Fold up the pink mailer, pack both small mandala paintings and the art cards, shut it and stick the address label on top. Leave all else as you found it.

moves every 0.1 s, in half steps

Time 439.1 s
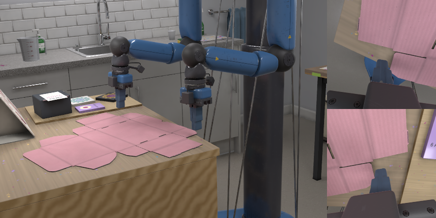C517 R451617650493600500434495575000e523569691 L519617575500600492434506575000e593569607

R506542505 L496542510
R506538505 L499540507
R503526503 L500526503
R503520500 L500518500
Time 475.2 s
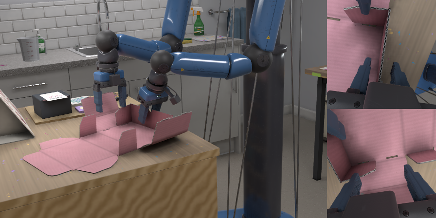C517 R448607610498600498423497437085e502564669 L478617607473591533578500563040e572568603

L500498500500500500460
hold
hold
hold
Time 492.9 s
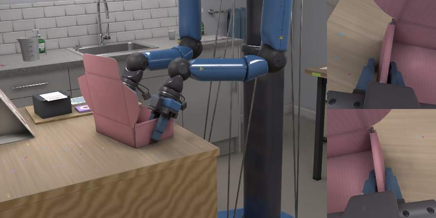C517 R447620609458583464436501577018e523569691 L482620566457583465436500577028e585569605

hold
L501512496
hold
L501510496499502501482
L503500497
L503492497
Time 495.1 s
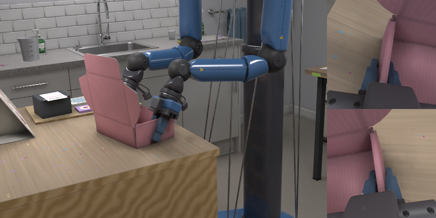C517 R447620609458583464436501577018e523569691 L483621567458585467437499577018e584569605

hold
L498532493
L498518493
L497506494
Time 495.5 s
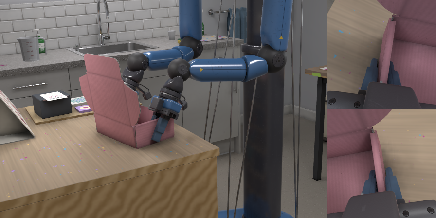C517 R447620609458583464436501577018e523569691 L483621567459585467437499578018e584569605

L497504494
hold
hold
L497508497
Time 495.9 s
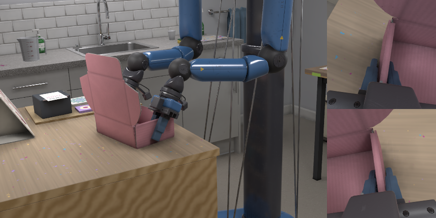C517 R447620609458583464436501577018e523569691 L483620566457584466437500577018e585569605

R496510502500502503491
R496502504500502503491 L499514499
R496494504500502503491 L499518499
R495494506
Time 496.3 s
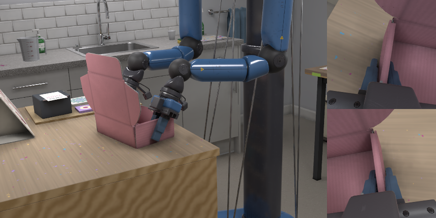C517 R447619610458584465437501578014e523569692 L483620566457584466437500577018e585569605

R492498503499500504493 L498518496
R492498503497498503493
R493500502497498503493
R493508499 L500520497
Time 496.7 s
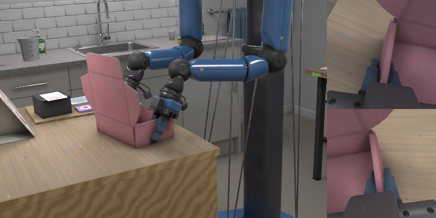C517 R447619611457583466437500578013e523569692 L483620566458584466437500577018e585569605

R494516497 L500524497
R496522499 L500528497
R494530497 L500532497
R494536497
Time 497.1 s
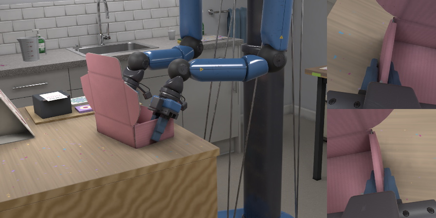C517 R447619611457583466437500578013e523569691 L483621567458584466437499577018e584569605

R494540497499498501510
R496542499499498501505
R496544499
hold
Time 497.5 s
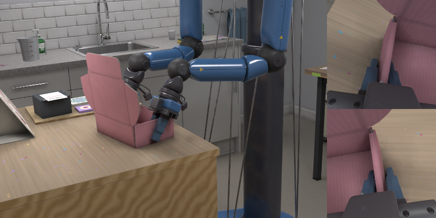C517 R447620610457583466437500578023e523569691 L483621567458585467437499577018e584569605

hold
hold
hold
hold
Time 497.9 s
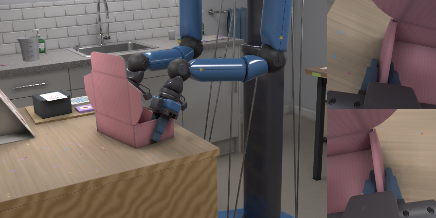C517 R448621611458584466437500578018e523569691 L483621567458585467437499578018e584569605

R491534498
R491536498
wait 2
R491534498 L500528494
R491520498 L500518494
R493508496 L500506494
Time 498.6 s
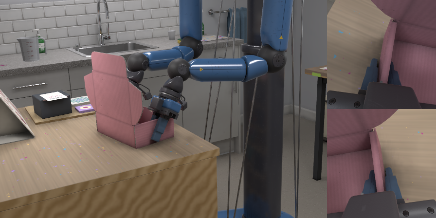C517 R448621611458584466437500577018e523569691 L483621567459585467437499577018e584569605

R493506496 L498504496
R493506496
hold
hold
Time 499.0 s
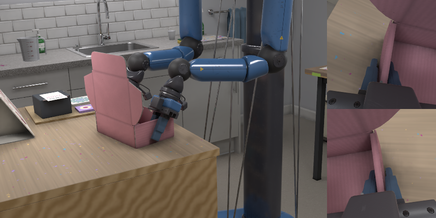C517 R447620610457583465437500577018e523569692 L483620566457584465437500577018e585569605

R496510499499500501508 L500510497497500503508
hold
hold
hold
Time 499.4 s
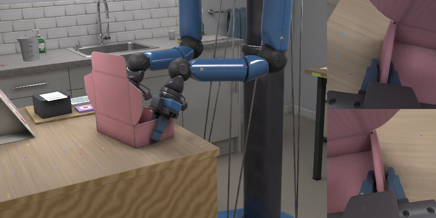C517 R447620610457583465437500577026e523569692 L483620566457583465436500577018e585569605

hold
hold
R497504497499500499500 L501504499500502500500
R499476501502500486500 L503476500511502494500
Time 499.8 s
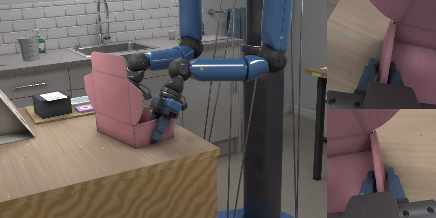C517 R447620610457583465437500578026e523569692 L483620566458584465437500577026e585569605

R503442506505498474500 L504442501524502489500
R506422505506498470500 L504420504528504487500
R510418507508498467500 L506416508529506486500
R513424504508498467500 L502424513530504485500
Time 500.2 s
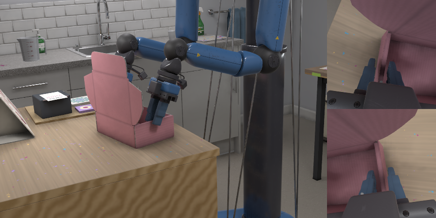C517 R449605612476592469437510577026e517569685 L484605567465592483438491578026e578568602

R514436499509500470500 L499436516529504486500
R510462498506500481500 L499462510518504492500
L497486503
L500496500501500499500
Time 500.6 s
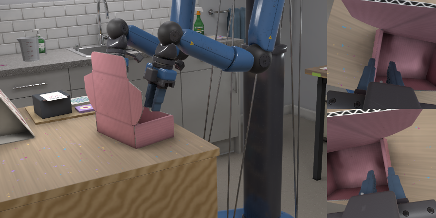C517 R451596611490596473439515577026e511568680 L484596569471596497439484578026e571567599

hold
hold
hold
hold
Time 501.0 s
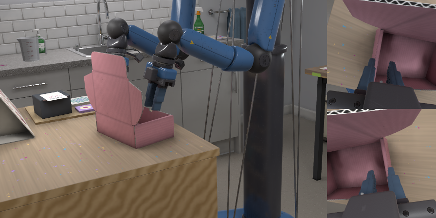C517 R451596612490596473439515577026e511568680 L484596569472596497439484578026e571567599

B500498500
B498492500
L500500503 B496484500
B494475500
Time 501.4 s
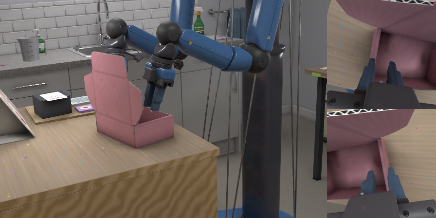C517 R450596614490596473439515577026e509568683 L483596572471596498439484577026e569567602

R498500509499500499500 B493468500
B491461500
B490456500
B490453500
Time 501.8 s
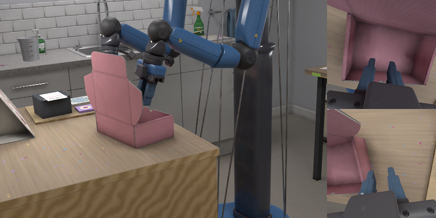C517 R442596630490596473439516577026e502568698 L475596588472596497439484578026e562567618

B489452500
B489451500
B489452500
B490455500
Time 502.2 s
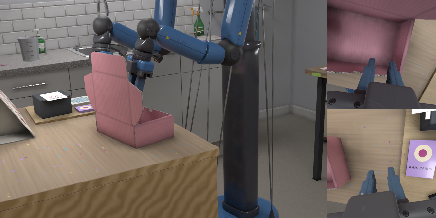C517 R432596650490596473439516577026e492568718 L466596608472596497439484578026e552567637

B490459500
B492465500
B494472500
B495480500
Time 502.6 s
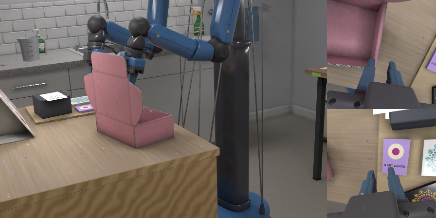C517 R425596666490596472439516577026e485568733 L459596623472596497439485578026e546567652

B497488500
hold
hold
R514500529500522500474 L480502536500522500474
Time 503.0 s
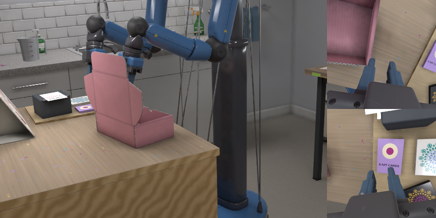C517 R424596668490596473439516577026e484568736 L458596626472596497439484578026e544567655

R527502563500546500500 L461502578500544500500
R530504579500554500500 L452502597500552500500
R529504581500552500500 L452502600500554500500
R529504578500552500500 L453502595500552500500
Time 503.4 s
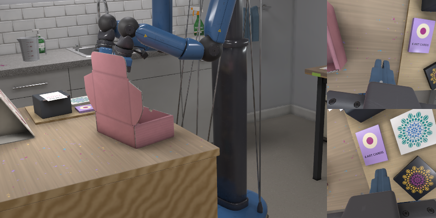C517 R430597683481596478471516594000e496569747 L448597645473596507471485595000e538566657

R531504572500552500500 L454502591501552501500
R533504574501552499500 L456502590501552501500
R532504575501552499500 L456502590503552500500
R533504576500554500500 L454502591501552499500
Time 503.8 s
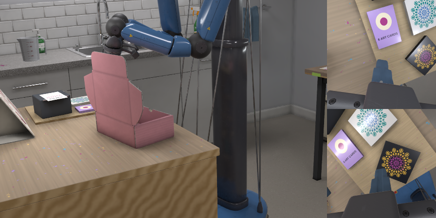C517 R437598700474596487511516598000e508568758 L438598665478596518510484598000e528562660

R532506578500554500500 L456504593500552500500
R530512577500550500500 L457510591501552501500
R528526567501546501500 L460520582501548501500
R520552543503530500500 L474548555501532501500
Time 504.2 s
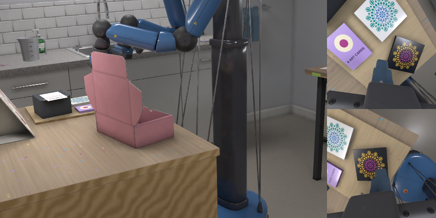C517 R444601716471596498547516587000e520563768 L428600685486596525547484587000e515556665

R509570519501514499500 L487572526501514501500
R503550506 L495554506501504501500
hold
hold
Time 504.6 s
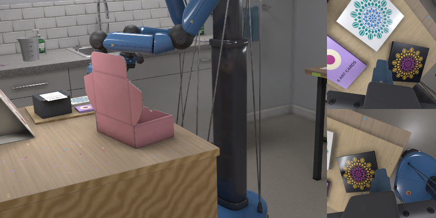C517 R445611719471596500553515583000e523562770 L426611688488596526553484583000e513554666

L503500500
hold
hold
R500500503 L499500501
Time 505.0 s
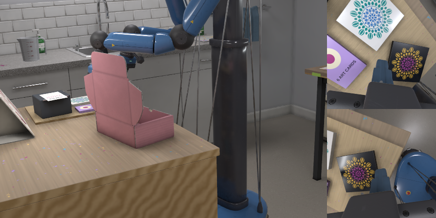C517 R445611719471596500553515584000e523562770 L427611688488596526553484583000e514555666

R500498503
L500498503
hold
hold
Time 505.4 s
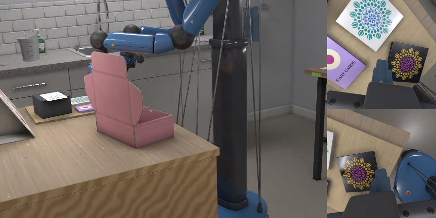C517 R445611719471596500553515584000e523562770 L427611689488596526553484583000e513555666

hold
R503522497500502500500 L504522504499502499500
R504542496 L507542510
R501544496 L506544508
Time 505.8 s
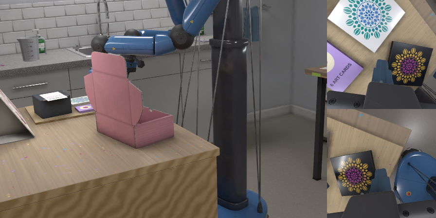C517 R446616719472596501554515583000e523562770 L428617690489596526553484583000e514555667

R500536497 L502536504
R494520492 L505520510
R491506486 L509506514
R494498489 L507500510
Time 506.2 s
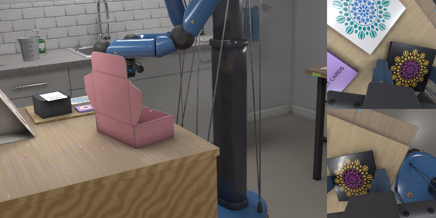C517 R445620717472596501554515583000e521563769 L429620692488596526553484583000e514555668

R498496496 L503496503
R499486499499500501500 L501488501500500500500
R499472499 L501474501
R500450500 L500450503
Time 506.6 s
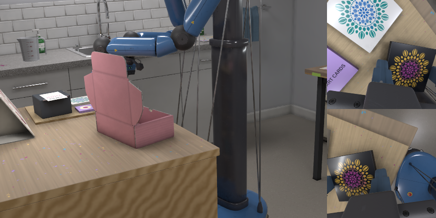C517 R445616717471596501553515583000e521563769 L429616692488596525553485583000e515556668

R501434499 L503436503
R500454497 L501454501
L501484501
hold
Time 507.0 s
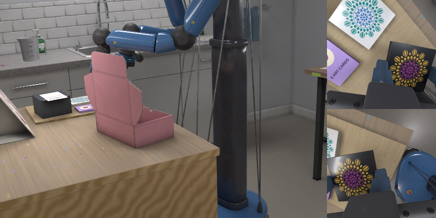C517 R445609717471596501554515583000e521563769 L429608692488596525553485583000e515556668

R499498499
R500492497 L503494500
R499462486499496501500 L507464490500496500500
R500436470499490501500 L514438472500490500500
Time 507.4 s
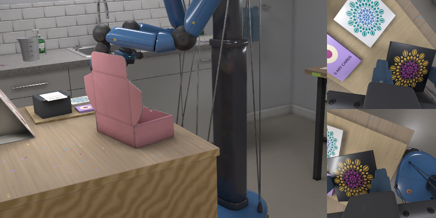C517 R445604715471596500552515584000e520563769 L429603690487596525552485584000e516556667

R505450442500482500500 L526452439501482499500
R509478416500474500500 L536482411501474499500
R510492403497470500500 L541498399501470499500
R510496400497468500500 L544500396503468500500
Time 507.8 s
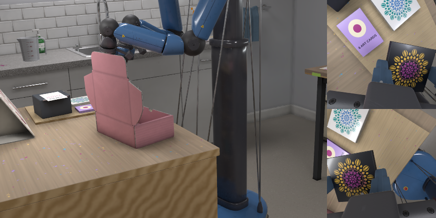C517 R447599698472596495534515593000e509567764 L437599670482596522534485593000e524560662

R510498400497468500500 L544500399503468500500
R511498402497468500500 L542500400501470499500
R510496400497468500500 L542500403501470499500
R511496399497468500500 L542502403501468499500
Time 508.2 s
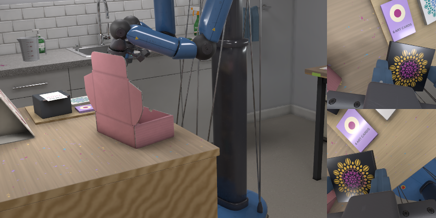C517 R449599677474596489512514598000e499569753 L446598648477596518511485598000e533564656

R511496396497468500500 L542502400501468499500
R511496396497468500500 L542500403500470500500
R510498395497468500500 L542500403500470500500
R511498393497468500500 L543502406501468499500
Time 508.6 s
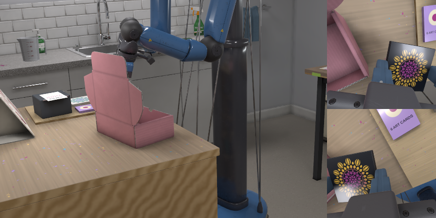C517 R451599655477596483488514598000e492569738 L455599626474596512488485598000e539566652

R512496395497468500500 L541500408501468499500
R512494392496468499500 L541500408500468500500
R512496392496468499500 L541500408500468500500
R514496390497468500500 L540500409500468500500
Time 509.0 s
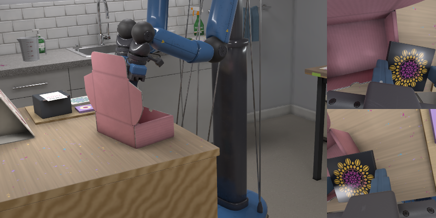C517 R454599633482596479466514593000e488565721 L464598605472596505465485592000e542566648

R514496390497468500500 L540500409500470500500
R515496389496468499500 L539500411501470499500
R515500389496468499500 L537504412501468499500
R514508396497470500500 L535514418500470500500
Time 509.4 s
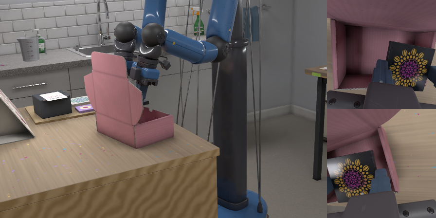C517 R456600610488596475445514582000e484557703 L473599585472596498444485582000e543565642

R511536426497478500500 L521540441500480500500
R507564457497488500500 L509568470501490501500
R502580480 L501582490
R500578492496498499500 L499582499500498500500
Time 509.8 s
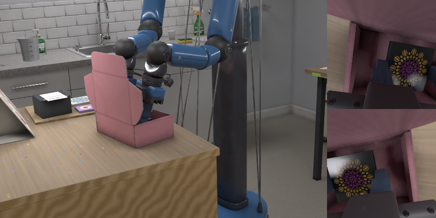C517 R457615602490596474439514578000e483551694 L475614579472596497439485577000e544564640

R500558497 L497562503
R501532499 L499536501
R496512504 L505516494
R492502512 L511504488
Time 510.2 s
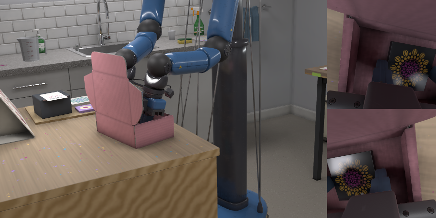C517 R456621602490596473438515577000e482550694 L476621578472596497438485577000e544565641

R492498512 L508498488
hold
R499500501
hold
hold
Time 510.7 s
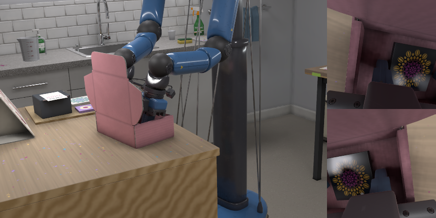C517 R455621603490596473438516577000e482552695 L476621577472596497438485577000e544564640

L501500501
R500474500 L501476501
R500432500 L500432500
R497404506 L497404506
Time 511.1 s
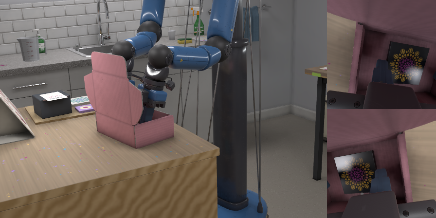C517 R455612603490596472438516577000e482552696 L476611577472596497438485577000e544564640

R492398515 L493400513
R480422536501502499500 L480422533500502500500
R463462567501504499500 L459460563
R450490587 L446488583500504500500
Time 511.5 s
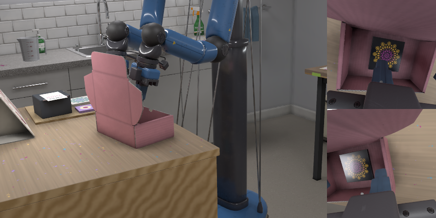C517 R450598614490596473440516578000e481556702 L470598586472596497439485578000e542564641

R445500596501504501500 L443496589500504500500
R446502597501504501500 L445498590500504500500
R449502594500504500500 L446500589501506501500
R449500591500504500500 L446500589
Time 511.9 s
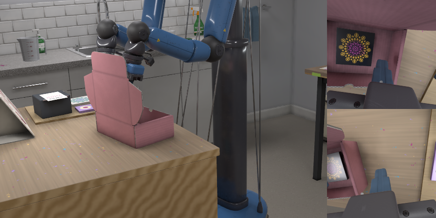C517 R438598635489596473442516580000e481562717 L458598606472596498442485580000e540565647

R449500591503504500500 L444500587501504501500
R447502593503506500500 L444500587500504500500
R445502593500506500500 L444500587500504500500
R447500593500504500500 L444500587501506501500
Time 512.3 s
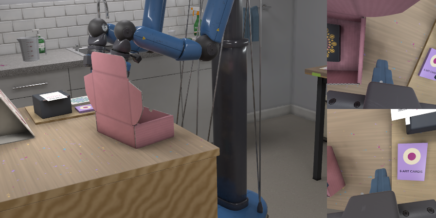C517 R426598655489596473445516582000e481566728 L445598626472596498444485582000e535564652

R447500593501504501500 L446500589
R449502591501504501500 L446498589500504500500
R449500591500504500500 L447500587500504500500
R447500593500504500500 L444500587501504501500
